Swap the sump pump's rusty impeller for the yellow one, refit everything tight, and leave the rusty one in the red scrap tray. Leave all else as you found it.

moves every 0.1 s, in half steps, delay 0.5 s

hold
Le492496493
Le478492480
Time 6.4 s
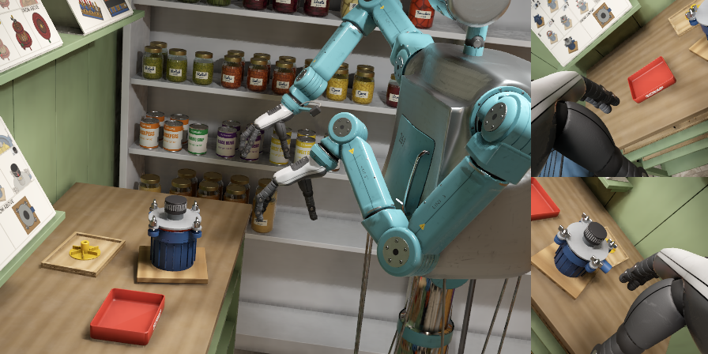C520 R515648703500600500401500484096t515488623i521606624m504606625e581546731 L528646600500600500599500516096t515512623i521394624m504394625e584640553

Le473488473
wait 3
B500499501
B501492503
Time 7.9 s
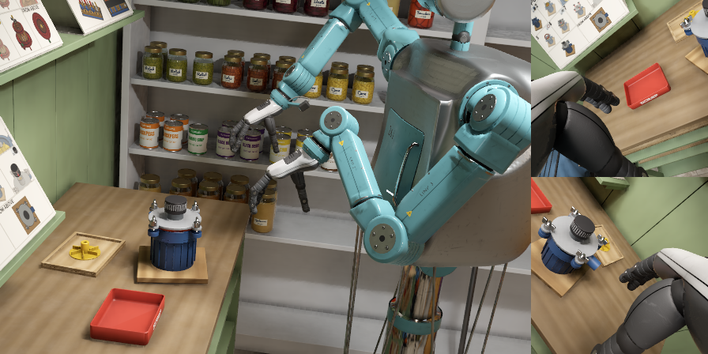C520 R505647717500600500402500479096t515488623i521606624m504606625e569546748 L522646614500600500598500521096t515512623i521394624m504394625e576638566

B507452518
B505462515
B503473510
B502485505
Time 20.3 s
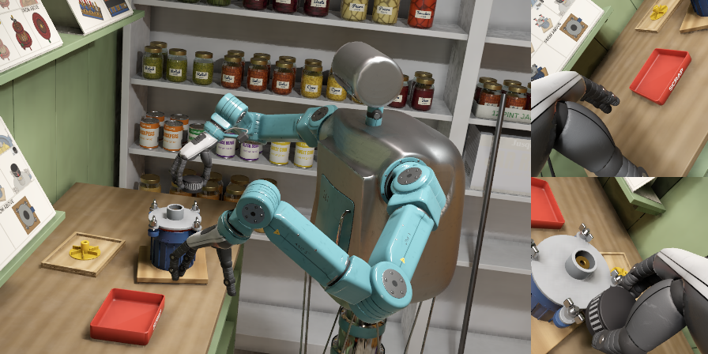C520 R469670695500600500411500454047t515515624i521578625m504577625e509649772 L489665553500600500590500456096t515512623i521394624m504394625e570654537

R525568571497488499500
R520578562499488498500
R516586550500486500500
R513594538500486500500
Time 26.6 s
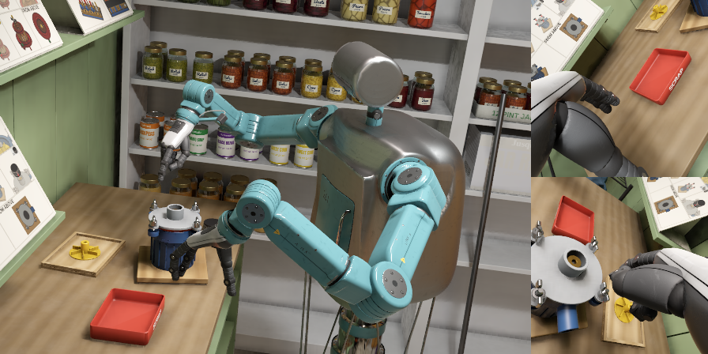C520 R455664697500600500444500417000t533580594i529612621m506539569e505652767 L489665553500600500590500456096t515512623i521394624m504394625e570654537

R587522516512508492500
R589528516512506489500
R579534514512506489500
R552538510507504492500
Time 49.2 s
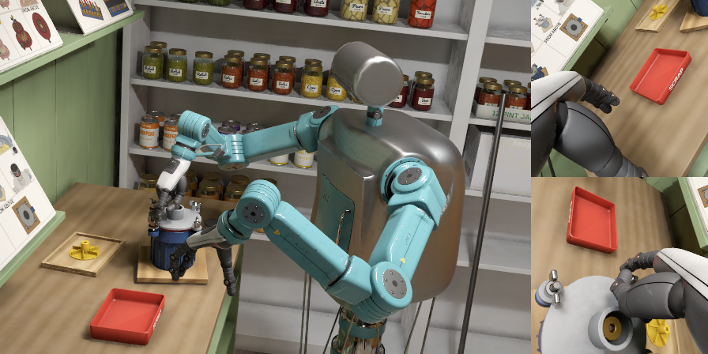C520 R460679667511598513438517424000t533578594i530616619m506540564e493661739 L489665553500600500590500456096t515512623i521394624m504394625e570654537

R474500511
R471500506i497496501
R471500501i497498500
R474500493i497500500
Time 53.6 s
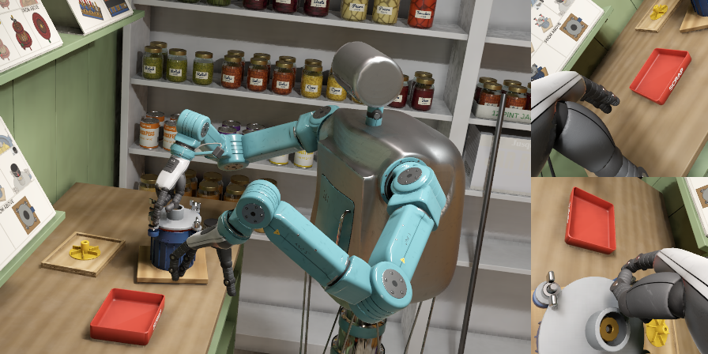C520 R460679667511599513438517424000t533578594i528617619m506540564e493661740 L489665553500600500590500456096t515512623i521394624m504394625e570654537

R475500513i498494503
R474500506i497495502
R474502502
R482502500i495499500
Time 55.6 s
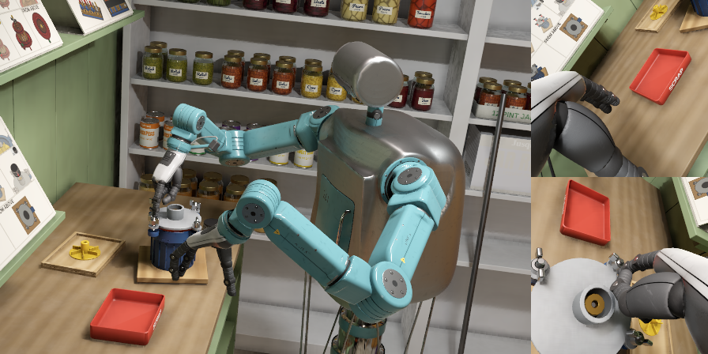C520 R458674674511598513438517424000t533578594i529610621m506540564e492658743 L489665553500600500590500456096t515512623i521394624m504394625e570654538

R557532502e513504520
R528538502
R509536500
R500522500
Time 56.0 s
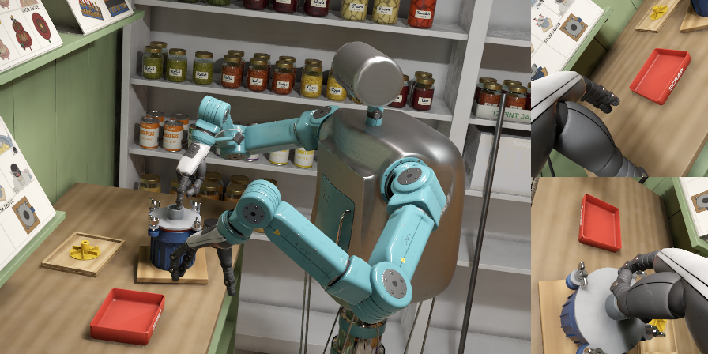C520 R477671675510599513438517424000t533578594i528610621m506540564e495655750 L489665553500600500590500456096t515512623i521394624m504394625e570654538

hold
hold
R492500506
R482500514
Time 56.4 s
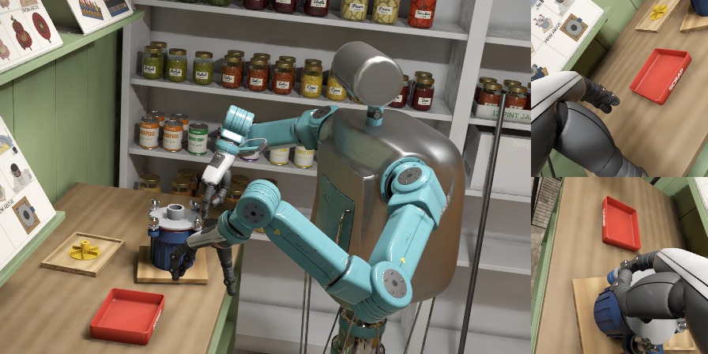C520 R487677675511599514438517424000t533578594i528610621m506540564e497656753 L489665553500600500590500456096t515512623i521394624m504394625e570654538

R475500513
R474500506
R471500501
R470500495i498502499
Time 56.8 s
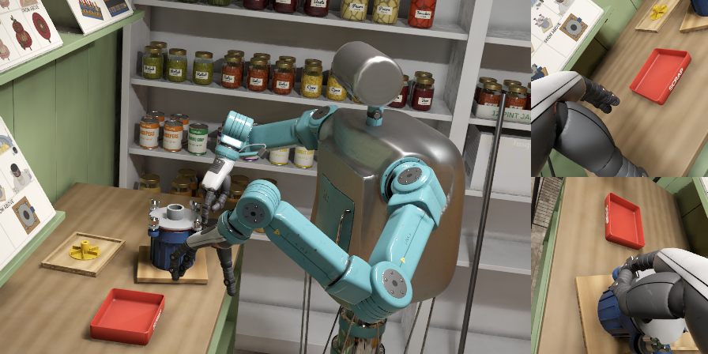C520 R488679675511598514438517424000t533578594i528610621m506540564e498657754 L489665553500600500590500456096t515512623i521394624m504394625e570654538

R476500488
R484500481i499504499
R491498478
R499498476i500505498
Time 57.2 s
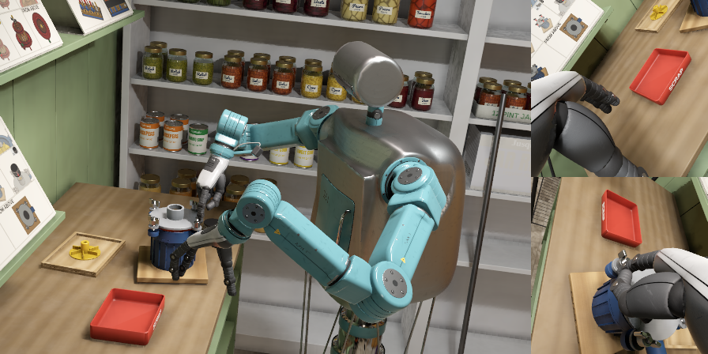C520 R483680677511598514438518423000t533578594i530608622m506540564e499656756 L489665553500600500590500456096t515512623i521394624m504394625e570654538

R509498478i500505498
R517500480i501505498
R526500485
R530500489i503503498
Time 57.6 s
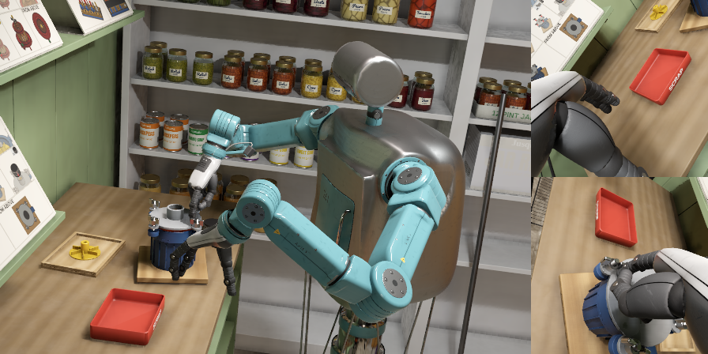C520 R479680675511598514438518423000t533578594i528606622m506540564e497657754 L489665554500600500590500456096t515512623i521394624m504394625e570654538

R530500498
R531500504i503499500
R526500511i504500500
R520500517
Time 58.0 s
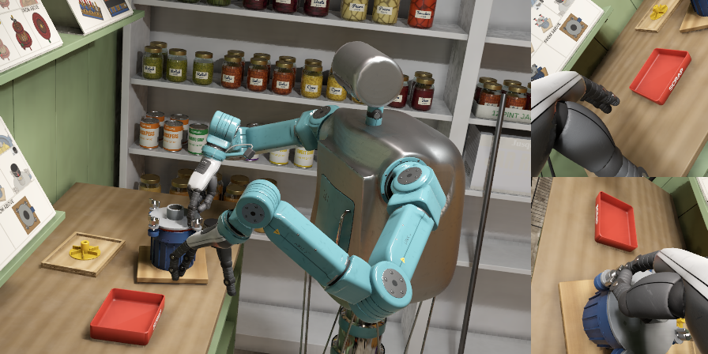C520 R480679671511598514437518424000t533578594i526610621m506540564e495658749 L489665553500600500590500456096t515512623i521394624m504394625e570654538

R511500521i502498501
R502500521i501496502
R493500522i499495503
R484500522i498494503
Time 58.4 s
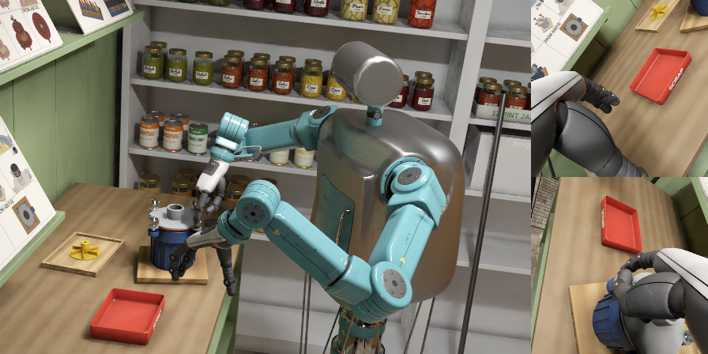C520 R486679670511599513437517424000t533578594i529616618m506540564e495658749 L489665553500600500590500456096t515512623i521394624m504394625e570654537

R477500516i497493503
R472500512i497493503
R469500505i496493503
R468500498
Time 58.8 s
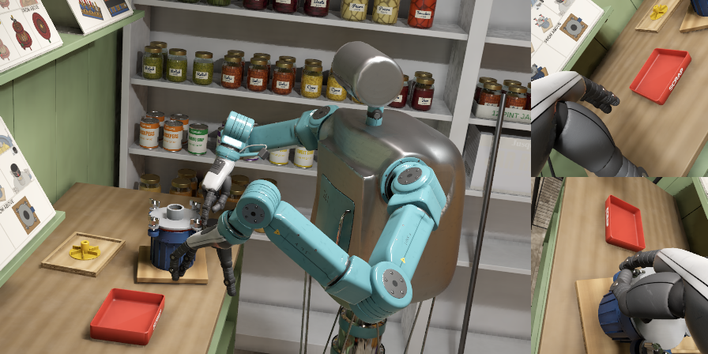C520 R488679674511599513438517424000t533578594i532617618m506540564e497658752 L489665553500600500590500456096t515512623i521394624m504394625e570654538

R470500490i496498501
R478500484i496499500
R487500480i497501500
R495500478i498503499
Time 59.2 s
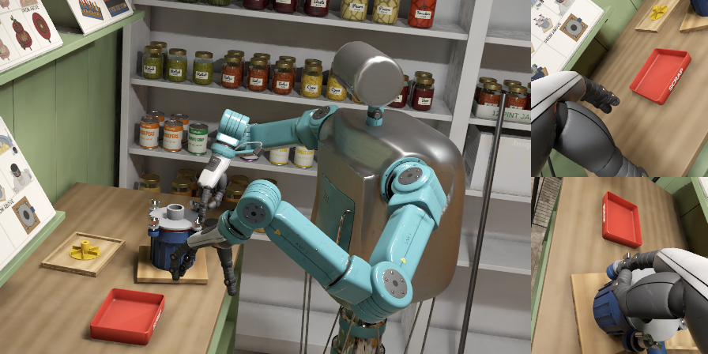C520 R484679677511598513439518423000t533578594i532608622m506540564e499656756 L489665553500600500590500456096t515512623i521394624m504394625e570654538

R506500477i499505498
R514500479i501506498
R522500482i502507498
R529500487i502507498
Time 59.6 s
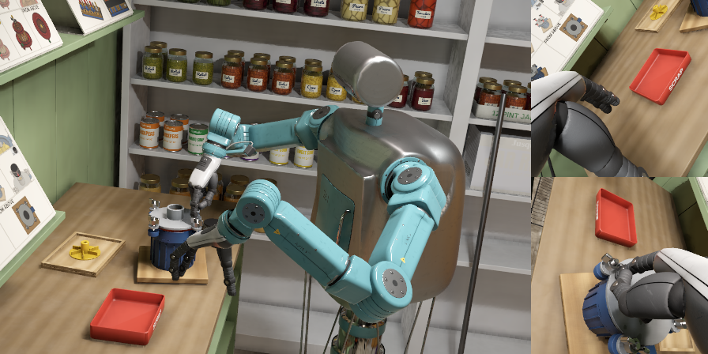C520 R479679675511598514438518423000t533578594i527601624m506540564e497657753 L489665553500600500590500456096t515512623i521394624m504394625e570654538

R534500492i505506497
R534500501i506503498
R531500509
R525500514i504500500
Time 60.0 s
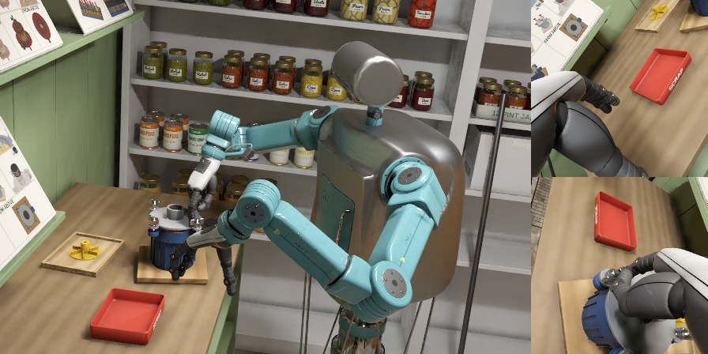C520 R479679671511598514437518424000t533578594i524604623m506540564e495658749 L489665554500600500590500456096t515512623i521394624m504394625e570654538

R514500520i503499500
R505500522i502498501
R496500522i501496502
R489500522i499495502
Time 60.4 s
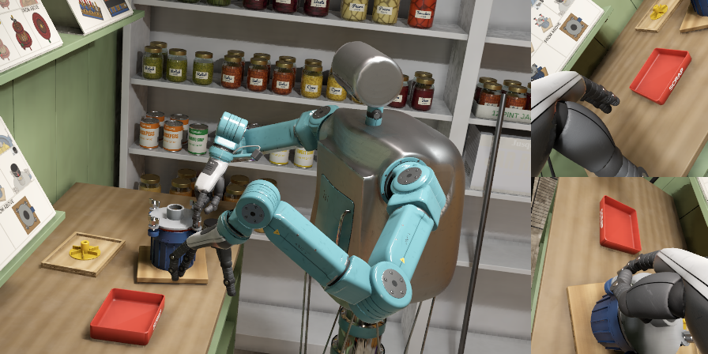C520 R485679670511599513437517424000t533578594i528615619m506540564e495658749 L489665553500600500590500456096t515512623i521394624m504394625e570654537

R480500519i498495503
R474500515i498495503
R471500508i497495503
R467500501i494494502
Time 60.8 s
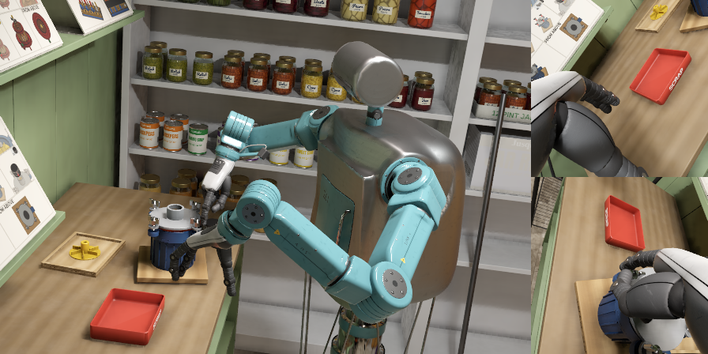C520 R488679674511598513438517424000t533578594i532617618m506540564e497658753 L489665553500600500590500456096t515512623i521394624m504394625e570654538

R468500494i493497501
R473500487i494499500
R484500481i496501500
R494500479i498502499
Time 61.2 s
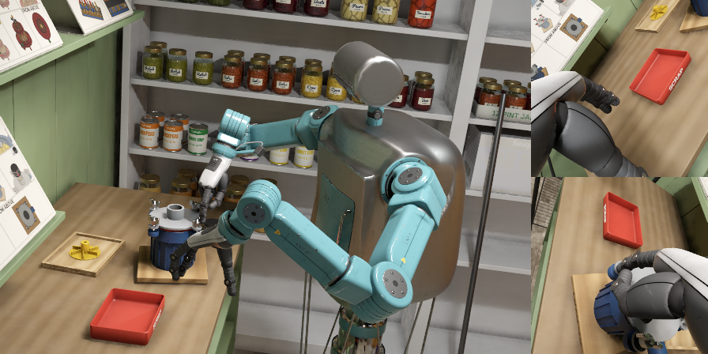C520 R484679677511598513439517423000t533578594i534611621m506540564e499656756 L489665553500600500590500456096t515512623i521394624m504394625e570654538

R502500477i499503499
R509500478
R518500482i501507498
R526500485i502507498
